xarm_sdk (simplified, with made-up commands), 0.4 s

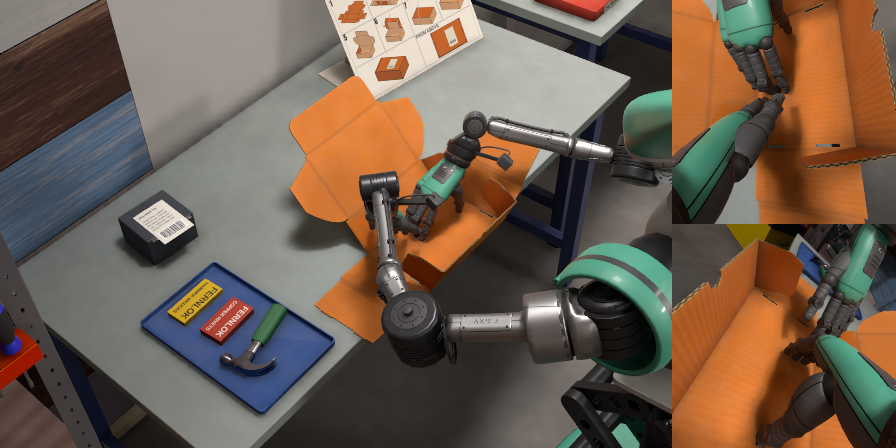R 578 -7 795, 1 3 -100, 5 100 3, 96, tips 15 -11 123, 22 106 124, 4 106 125, -13 107 121, -28 104 102. L 558 164 826, -21 31 -93, -52 77 38, 30, tips 56 -104 74, 27 -143 97, 4 -154 102, -17 -145 98, -40 -123 85. Base. Camera -291 1026 2140, 54 -46 -70, -70 -72 -6
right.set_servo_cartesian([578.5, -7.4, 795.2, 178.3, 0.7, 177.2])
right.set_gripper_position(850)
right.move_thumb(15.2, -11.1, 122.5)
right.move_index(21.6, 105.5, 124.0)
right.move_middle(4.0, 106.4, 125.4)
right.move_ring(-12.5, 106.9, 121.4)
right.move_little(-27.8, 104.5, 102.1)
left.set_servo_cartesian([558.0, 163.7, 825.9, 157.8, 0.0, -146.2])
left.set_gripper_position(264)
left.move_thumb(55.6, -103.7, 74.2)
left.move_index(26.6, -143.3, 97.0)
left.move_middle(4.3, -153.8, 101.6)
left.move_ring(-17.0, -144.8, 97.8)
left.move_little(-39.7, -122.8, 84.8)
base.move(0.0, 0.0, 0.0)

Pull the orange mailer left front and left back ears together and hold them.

right.set_servo_cartesian([577.7, -11.1, 782.2, 180.1, -0.2, 177.2])
right.set_gripper_position(774)
right.move_thumb(15.4, -7.1, 123.3)
right.move_index(21.6, 105.6, 124.0)
right.move_middle(4.0, 94.6, 127.3)
right.move_ring(-12.6, 106.8, 121.5)
right.move_little(-27.8, 104.5, 102.2)
left.set_servo_cartesian([559.2, 208.5, 832.6, 164.9, -0.2, -156.1])
left.set_gripper_position(262)
left.move_thumb(56.3, -104.1, 74.4)
left.move_index(26.7, -144.0, 96.2)
left.move_middle(4.6, -153.9, 101.4)
left.move_ring(-18.0, -146.3, 95.9)
left.move_little(-40.1, -123.0, 84.5)
base.move(0.1, 0.1, 0.0)
